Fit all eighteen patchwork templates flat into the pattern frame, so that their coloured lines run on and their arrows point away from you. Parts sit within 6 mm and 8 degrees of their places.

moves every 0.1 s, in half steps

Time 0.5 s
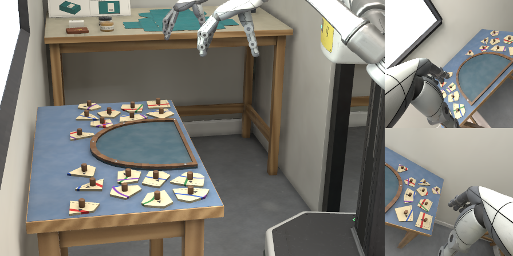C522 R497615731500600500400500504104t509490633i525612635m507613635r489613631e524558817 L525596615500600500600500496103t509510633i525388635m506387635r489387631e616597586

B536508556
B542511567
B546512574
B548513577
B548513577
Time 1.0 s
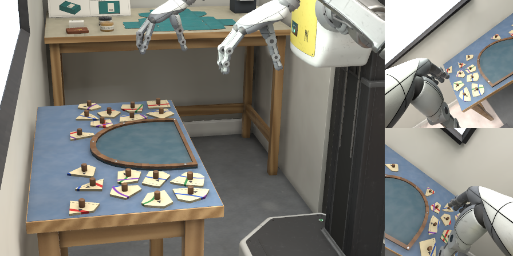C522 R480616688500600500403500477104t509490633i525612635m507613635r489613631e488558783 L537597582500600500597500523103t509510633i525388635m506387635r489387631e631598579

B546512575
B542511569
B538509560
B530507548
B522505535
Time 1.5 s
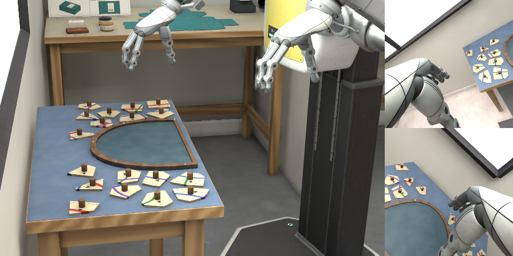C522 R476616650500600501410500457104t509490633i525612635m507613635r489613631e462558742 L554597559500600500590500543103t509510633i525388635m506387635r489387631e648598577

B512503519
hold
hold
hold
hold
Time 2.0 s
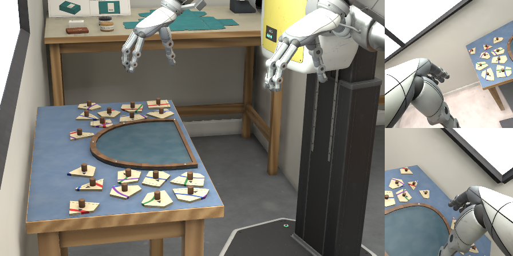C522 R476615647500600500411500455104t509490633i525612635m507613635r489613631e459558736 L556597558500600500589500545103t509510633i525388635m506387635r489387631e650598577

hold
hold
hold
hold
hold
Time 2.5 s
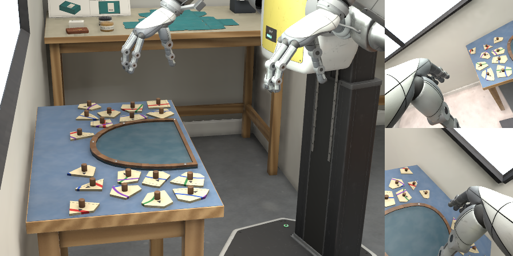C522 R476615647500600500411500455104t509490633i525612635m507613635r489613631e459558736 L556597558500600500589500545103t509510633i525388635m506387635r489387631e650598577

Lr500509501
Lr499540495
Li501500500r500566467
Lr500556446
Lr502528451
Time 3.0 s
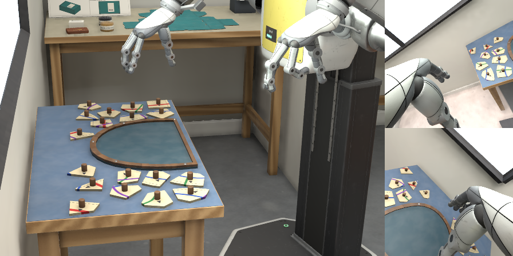C522 R476615647500600500411500455104t509490633i525612635m507613635r489613631e459558736 L556597558500600500589500545103t509510633i526388635m506387635r488456590e650598577

hold
Lr501502491
Lr500500495
Lr500499496
Rr500491501
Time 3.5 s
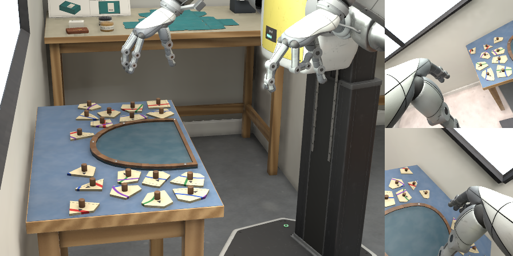C522 R476615647500600500411500455104t509490633i525612635m507613635r489613631e459558736 L556597558500600500589500545103t509510633i526388635m506387635r489457572e650598577

Rr499460495
Ri501500500r500434467
Rr500444446
Rr502472451
Rr501495474
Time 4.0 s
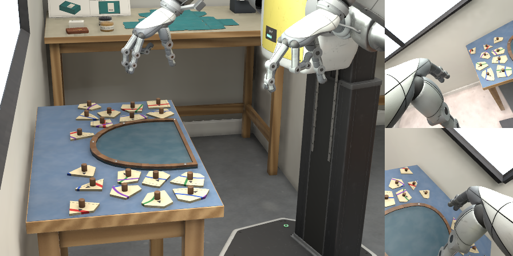C522 R476615647500600500411500455104t509490633i526612635m507613635r489543582e459558736 L556597558500600500589500545103t509510633i526388635m506387635r489456571e650598577

Rr501500490
Rr500501495
R496500503500502500500t501505501i500496501m500497500 L497500505t501495501i500504501m500503500
R491502506500504500500t501509501i500493501m500493500 L491504506500504500500t501491501i500508501m500507500
R475508508500512500500t502511500i500490500m500490500 L477510508500508500500t502489500i500510500m500510500
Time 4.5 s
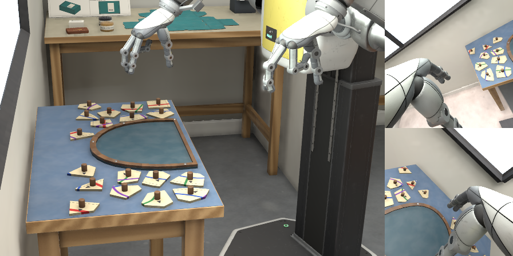C522 R475616647500600500410500457094t510497634i526606636m506608635r489544572e458558736 L554598558500600500590500543094t510503634i526394636m506392635r489456571e650597576

R456514514500520500500t502510500i500490500m500489500 L459518511500514500500t502490500i500510500m500511500
R434522520500530500500t502509500i500491499m500489500 L440528517500520500500t502491500i500509500m500511500
R413528526498538500500t502510500i500491500m500489500 L420538520498526502500t502490500i500510500m500511500
R395534529498546502500t502511500i500490500m500489500 L403548525498530502500t502489500i500510500m500511500
R386538530500552502500t502511500i500489500m500489500 L393552527500534502500t502489500i500510500m500511500e436476473
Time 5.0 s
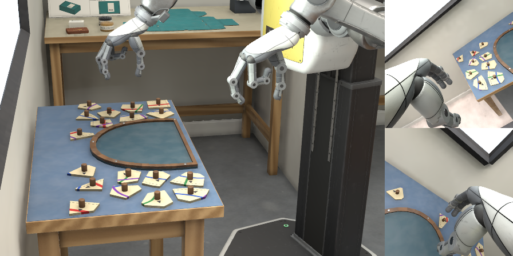C522 R454623652500600500401500488062t512513634i526590636m506590635r489544572e457562739 L535608562501600500597499523061t512487634i526410636m506410635r489456571e642591572

R386540530500554502500t502510500i500489500m500489500 L389556528500536502500t502490500i500510500m500511500e416500470
R389538528500550502500t502509500i500489500m500489500 L385556528501538504500t502491500i500510500m500511500e395534472
R405532525500544502500t501509500i500489500m500489500 L385556528501538504500t501491500i500511499m500511500e382560478
R423524522500536502500t501508500i500495500m500495500 L384556531501538504500t501492500i500506499m500505500
R446518518498526502500t500502500i500496500m500496500 L388556530499536504500t500498500i500505500m500504500
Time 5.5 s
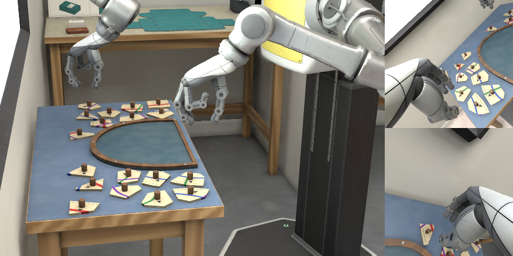C522 R429632657501600501404501527034t515526634i526576636m506576635r489544572e456569738 L506623568502600501600498490033t515474634i526424635m506424635r489456571e616598566

R466510512498516502500t500502500i500498500 L395550529499534504500t500498500
R483502507498508502500i500497499m500497499r500500499 L409542526499530504500i500501500m500503499r500500499
Rt500499500i500499500m500499500 L427534523501524504500t500501500i500501500m500501500r500501500
Rt500501500i500499500 L448526517500516502500t500499500i500501500r500501500
R502498502500500500500t500505499i500498500m500498500r500500499 L468516512498510502500t500495499i500503499m500502499r500500499
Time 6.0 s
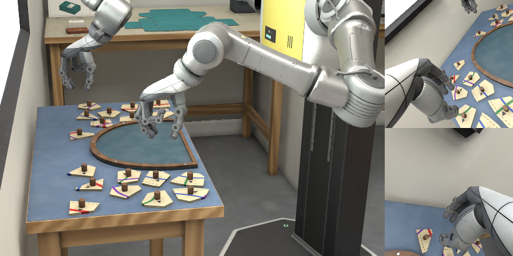C522 R425633658500600500405500532031t515526634i526573635m506574635r489544571e456570737 L486632572501600501595499470031t515474634i526426635m506426635r489457571e594608567

Rt500501500i500501500m501500500r500499500 L483506507498506502500t500499500i500501500m501500500r500499500
Ri500501500 Li500499500
Rm500501500r500500501 Lt500501501m500499501r500500501
L501498504i500499500
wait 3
R503496506 L503494504
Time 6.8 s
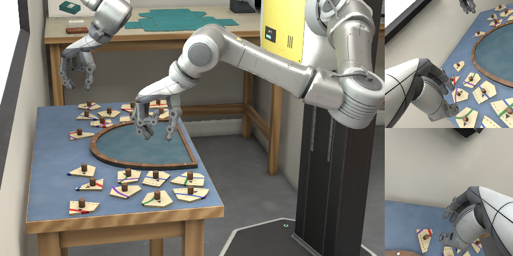C522 R425633658500600500405500532031t515527634i526574635m507574635r489544571e456570737 L485633573500600500595500468029t515472635i526426635m507426635r489457571e591609568

hold
L503496504
hold
hold
R500504502500496500500 L493502505500496500500
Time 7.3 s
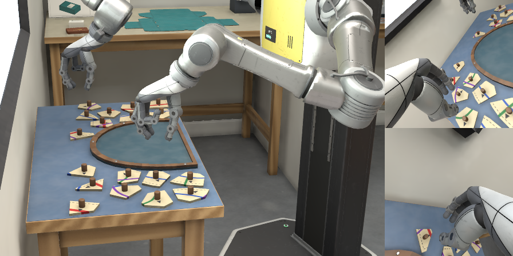C522 R425633659500600500405500532031t515527634i526574635m507574635r489544571e456570737 L485633573500600500595500468029t515472635i526426635m507426635r489457571e591609568

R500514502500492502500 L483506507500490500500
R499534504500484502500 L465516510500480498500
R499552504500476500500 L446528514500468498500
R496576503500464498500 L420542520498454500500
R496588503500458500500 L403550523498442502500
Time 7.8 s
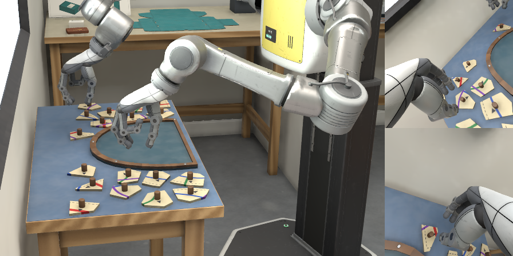C522 R425646658500600501401500511031t515527634i526574635m507574635r489544571e455575740 L471640575501600501600499495029t515472635i526426635m507426635r489457571e582613571

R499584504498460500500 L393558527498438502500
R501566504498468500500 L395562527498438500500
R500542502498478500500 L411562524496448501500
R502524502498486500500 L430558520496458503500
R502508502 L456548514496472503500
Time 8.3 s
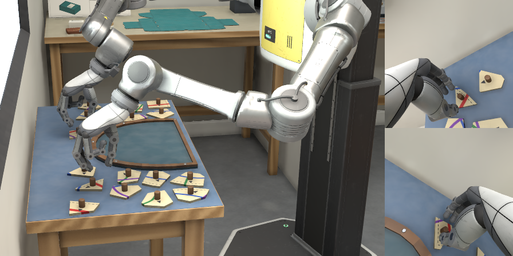C522 R424659658500600500401500489031t515527634i526574635m507574635r489544571e454582745 L448656580501600501592498540029t515472635i526426635m507426635r489457571e559624584

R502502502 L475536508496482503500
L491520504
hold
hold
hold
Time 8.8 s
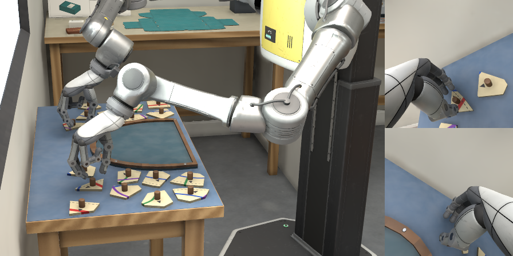C522 R424659658500600500401500489031t515527634i526574635m507574635r489544571e454583746 L446660580500600500590500544029t515472635i526426635m507426635r489457571e556627588

R500490502
R501482504500500498500
R499476506
R497476515
R492478526
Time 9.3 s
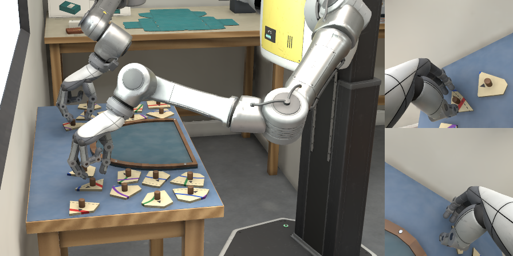C522 R423655660500600500401500489031t515527634i526574635m507574635r489544571e454581747 L446660580500600500590500544029t515472635i526426635m507426635r489457571e556627588

R487482539
R479492554e494502548
R475504565e494508558
R477514563 L500498502
R482520550
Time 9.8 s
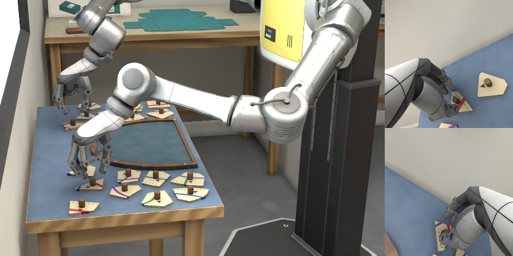C522 R418656674500600500401500489031t515527634i526574635m507574635r489544571e452580760 L446660580500600500590500544029t515472635i526426635m507426635r489457571e556627588

R489524532
R495520519
R498510511
hold
hold
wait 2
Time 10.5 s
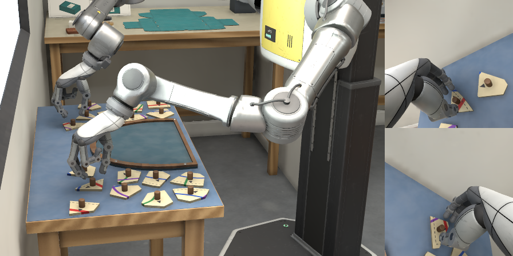C522 R416659677501600500401500489031t515527634i526574635m507574635r489544571e452582764 L446660580500600500590500544029t515472635i526426635m507426635r489457571e556627588

hold
R502498500
hold
R502498500
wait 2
R502510502t500502500i500498500m500499500
R502520502500500502500t501505500i500495500m500495500
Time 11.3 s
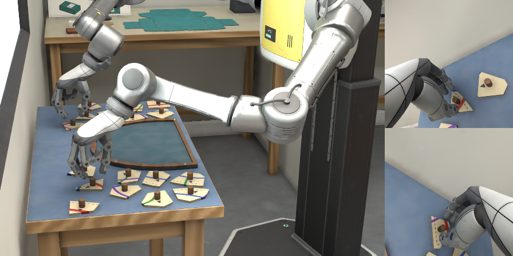C522 R417661677500600500401500489029t515528634i526573635m507573635r489544571e452582763 L446660580500600500590500544029t515472635i526426635m507426635r489457571e556627588

R500526502
R500520500t501504500i500495500m500495500
R502514500t501503500i500495500m500495500
R502506502t500503500i500495500m500495500
R502502502t501503500i500495500m500495500
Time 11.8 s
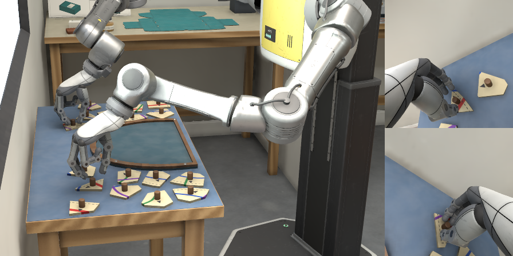C522 R416665677500600500401500489015t516534634i526565636m507565635r489544571e452585762 L446660580500600500590500544029t515472635i526426635m507426635r489457571e556627588

Rt501504500i500495500m500495500
hold
Rt501504500
Rt500501500
Rt500504499i499497499m500498499r500500498
Rm500497499r500500497
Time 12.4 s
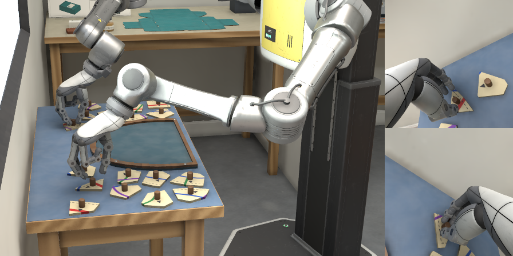C522 R416665677500600500401500489008t516537634i526561636m507561635r489544570e452585762 L446660580500600500590500544029t515472635i526426635m507426635r489457571e556627588

R502496502t500505499i499496499m500496499r500500497
R502482502t500505499r500500497
R502468502r500500497
R508456501500496500500t500506498r500500497
R520452500500492500500t500506498r500501497
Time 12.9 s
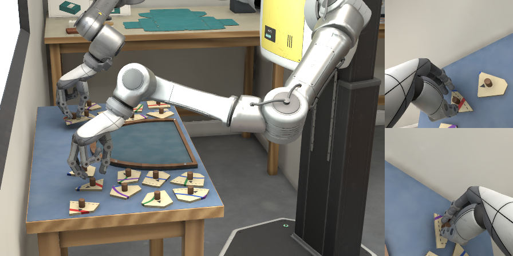C522 R417659677500600500401500487007t516537634i525560636m507560636r489544566e452582763 L446660580500600500590500544029t515472635i526426635m507426635r489457571e556627588

R541458501500484500500
R561470499500474500500
R585482499502462500500
R605490498502452498500
R622496499500446498500
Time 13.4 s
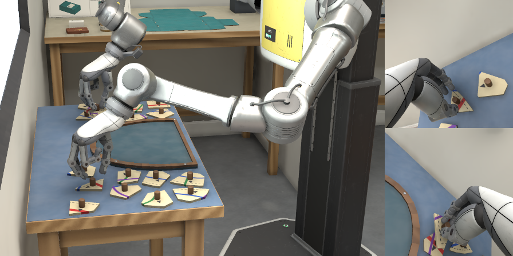C522 R437653676499600500409499458007t516537634i525560636m507560636r489545564e452576770 L446660580500600500590500544029t515472635i526426635m507426635r489457571e556627588

R632500499500442498500
R636500498500440498500
R633500497502440498500
R628504498502444498500
R617510497500448498500
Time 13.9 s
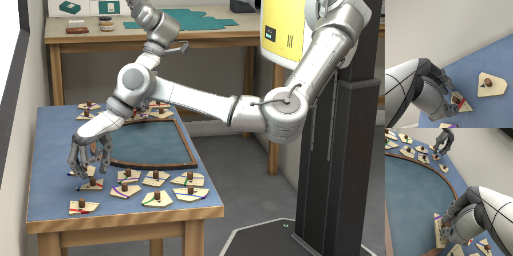C522 R467654676499600501438500422007t516537634i525560636m507560636r489545564e453575773 L446660580500600500590500544029t515472635i526426635m507426635r489457571e556627588

R599518499499456496500t500505499
R577524499500466498500
R553526499500476498500t500505499
R530524499500486498500t500506498
R514514501t500506498i500497499
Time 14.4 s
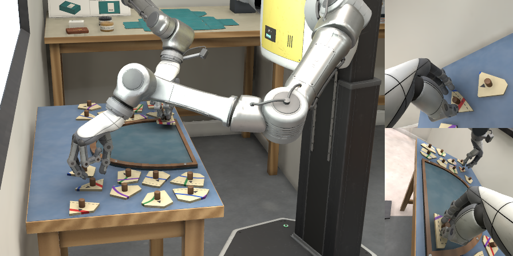C522 R485660676500600500462500408007t516537634i525560636m507560636r489545564e452580770 L446660580500600500590500544029t515472635i526426635m507426635r489457571e556627588

Rt500505498
Rt500505498
Rt500505499
Rt500505499 Lt500497500i500501500m500502500
R502502500500498500500t500505499 L502508502t501494500i500504500m500505500
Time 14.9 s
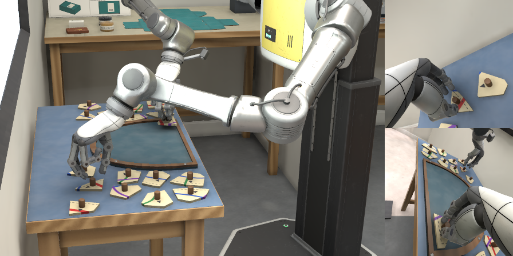C522 R485660676500600500462500408007t516537634i526560636m507560636r489545564e452580770 L446660580500600500590500544027t515471635i526427635m507427635r489457571e556627588

R502506500t500505498 L502518502m500505500
R502510500t500505498 L502524502t501494500i500505500m500505500
R502514502t500505498 L502520500t501495500i500505500m500505500
R502514502t500505499 L502512502t501495500i500505500m500505500
R502510502t500505499 L500506502t501496500i500505500m500505500
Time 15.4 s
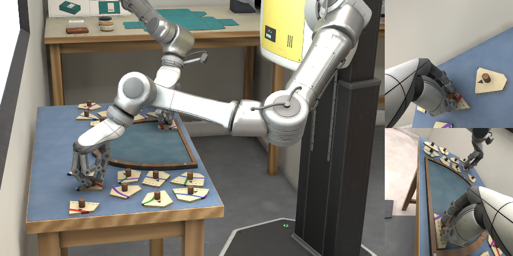C522 R485663676500600500463500407007t516537634i526560636m507560636r489545564e452582770 L446665580500600500590500544012t516463635i526434635m506435636r489457571e557629589

R503504506t500505499 Li500505500m500504500
R505500507t500505499 Li500501500m500501500
R503500508t500505499 L502498502t500494498i499501499m500502498r500500498
R503500504t500505498 Lr500500497
Rt500505498 Lt501493498i499503499m500504499r500500497
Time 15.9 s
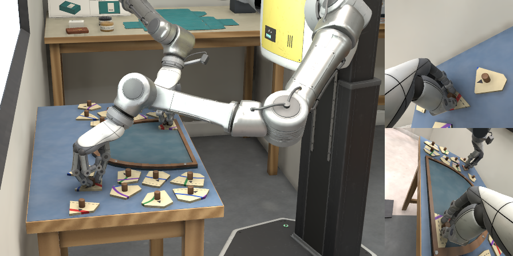C522 R485664676500600500463500407006t516537634i526560636m507560636r489545564e452583771 L446665580500600500590500544006t517459634i525436635m507438635r489457569e557629589

Rt500505499m500497498 Lt500495498r500500497
Rt500505499 Lt500495499i500504499r500500497
Rt500505499 Lt500495499m500503499r500500497
Rt500504499i499498499m500498499 L502496502t500496499i500502500m500502499r500499498
Rt500501500i500499500m500499500 L502482502t500496499
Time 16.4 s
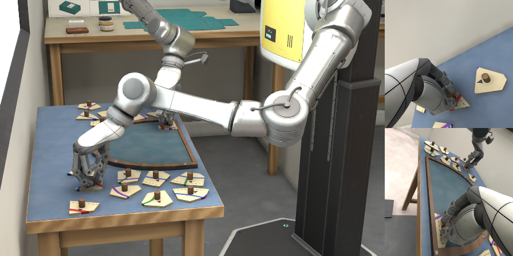C522 R485664677500600500463500407006t516537634i526560636m507560635r489545564e452583771 L446665580500600500590500544006t517460634i526437635m507438636r489456565e557629589

Rt500499500i500501500m500501500 L502468502t500496499
L503456508t500496499
R502500502t500499500i500501500m500501500 L507452519500504500500
Rt500499500i500501500m500501500 L513456536500508500500
R502496502t500497500i500503500m500503500 L518468554500510500500
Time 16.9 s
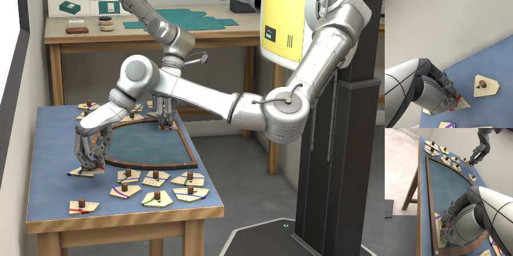C522 R485664677500600500463500407010t516536634i526562636m507562635r489545564e452583771 L447655585500600500591500541006t517460635i526437636m507438636r489456565e557627587

R502486502t499493500i500508500m500510500r500499502 L524482577502514500500
R500472502t498490500i500512500m500514500r500499504 L529490596502518500500t500495498
R499462508t499493500m500510500r500499505 L534496610500520500500t500494498i499503499
R499458518t500497500m500504500r500500505 L537498619500522498500t500494498r500499499
R496464537500498500500t500501500i499501500r500500503 L538498621500524498500t500495499
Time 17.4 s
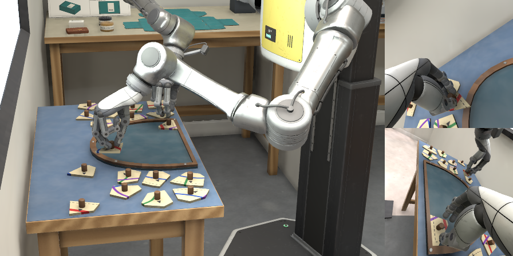C522 R485656679500600500463500407032t515527634i526574636m507574635r489544570e453578773 L455653611499600499597501526006t517460634i525437636m507438636r489455564e559632589

R491474554500494500500t500501500r500500502 L538498623502524498500t500495499
R485484578500492500500 L538500625502524498500t500495499e489518520
R483492597500492500500 L538498623502524500500t500494498e484516523
R479496611502492500500 L538498623502524500500t500494498e479518528
R478498618502490498500 L538500623502524498500t500494498e473518533
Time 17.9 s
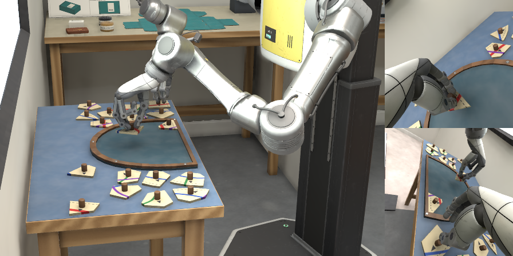C522 R480653702499600500469500405030t515528634i525573636m507574635r489544571e459570797 L464653642499600500600501505006t517460634i525437636m507438636r489455564e557637595

R480502615502490498500 L538500623500524498500t500495499
R480508605500492500500 L538500621500522500500t500495499
R485516588500494500500 L536502613502522500500t499495499i500503499
R488522567502494498500e539486550 L535508604502520498500t500494498
R492524544e521492525 L527516585502516498500t499494498
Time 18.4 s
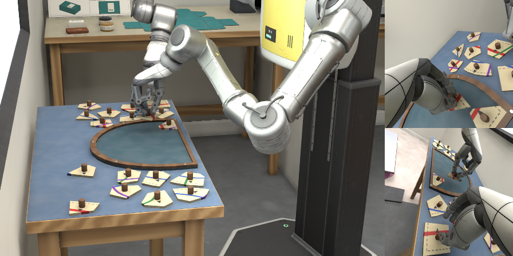C522 R475657725500600500476500403030t515528634i525573636m507574635r489544571e473563822 L472654672500600500599500486006t517460635i526437635m507438636r489455564e549642605

R496522525 L522524565502512500500t499495498
R502514510500500500500 L516526542502510500500t499495498
R503504504 L510522525t499495498
L506512511t499495499
Lt499495499
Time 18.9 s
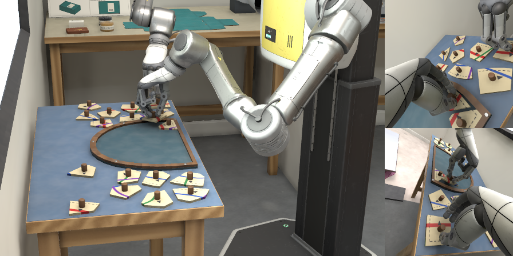C522 R475660727500600500476500403030t515528634i525573636m507574635r489544571e475563824 L475660680500600500598500481006t517460634i526437635m507438636r489455564e549645610

Lt499495499
Lt499494498
Lt499494498
Lt499495498
R504498497 L504498497t499495499
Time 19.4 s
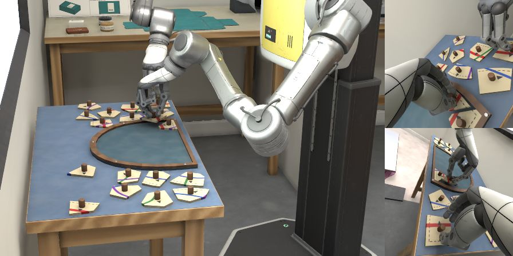C522 R475660727500600500476500403030t515528634i525573636m507574635r489544571e475563824 L475660680500600500598500481006t517460634i526437635m507438636r489455564e549646610

R503498495 L503498495t499495499
Lt499495499
Lt499494498
Lt499494498
Lt499495498
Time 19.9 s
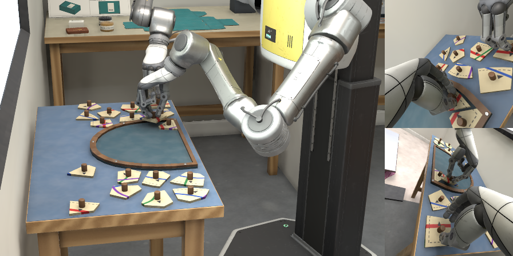C522 R475659727500600500476500403030t515528634i525573636m507574635r489544571e475563824 L475660679500600500598500481006t517460634i526437635m507438636r489455564e549646610

R504504499t500503500i500496500m500497500 L502500500t499495498
R504516499500500502500t501505500i500494500m500495500 L502504502498498500500t499495498
R502524500i500494500m500495500 L502510502498496500500t499495499
R502524500t501504500i500494500m500495500 L502516502t499495499
R502516500t501503500i500494500m500495500 L502516500t499495499
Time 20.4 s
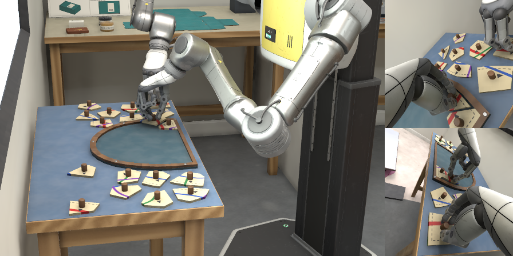C522 R475664727500600500476500403018t516533634i525566636m507568635r489544571e473566823 L475662680500600500599500483006t517460634i526437635m507438636r489455564e549647611

R504510499t501503500i500494500m500495500 L504510499t499495498
R504504497t501504500m500495500 L506504501t499495498
Rm500495500 L511502504t499495498
Rt501504500m500497500 L511502504t499495499
Rt499500500i500498500m500499500 Lt499495499
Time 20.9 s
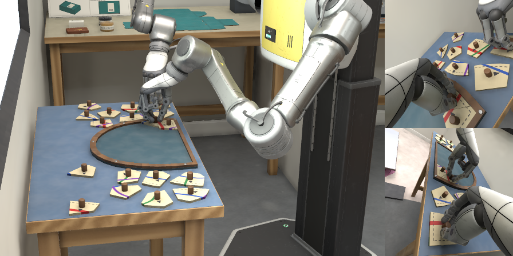C522 R475665727500600500476500403009t516537634i525561636m507562636r489544571e473567822 L476664680500600500599500483006t517460634i526437635m507438635r489455564e551648611

Rt500504499i500496499m500498499r500500499 Lt499495499
Rt500505498r500500497 Lt499495498
Ri500496499m500497499 Lt499495498
Rt500504499i499497499r500500497 Lt499495498
Rr500501497 Lt499495499
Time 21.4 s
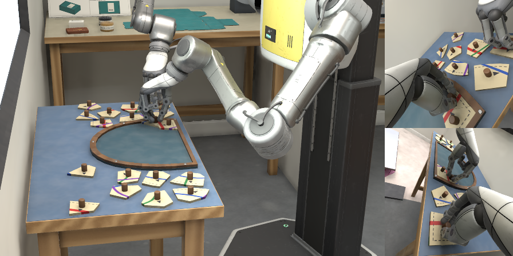C522 R475665727500600500476500403007t516537634i526559636m507561635r489544568e473567822 L476664680500600500599500483006t517460634i526437635m507438635r489455564e551648611

Ri499498499 Lt499497499i500501499m500501499
R502498500t500505499 Lt500499500i500500501m500500501
Lt500501500i500499500m500499500
hold
Lt500501499i500499499m500499499
Lt500502500i500498500m500498500
